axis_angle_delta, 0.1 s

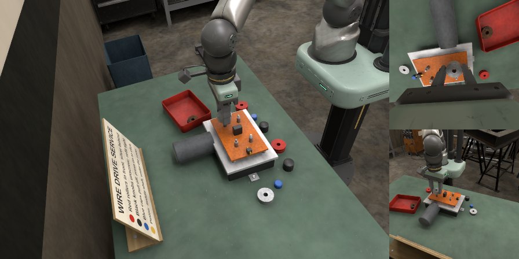R 543 225 113, 0 0 -100, -7 -100 0, 39. Camera 727 765 648, -13 -69 -71, -95 30 -12

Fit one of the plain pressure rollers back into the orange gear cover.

position: 0.0 0.0 -0.1; gripper: 2.9
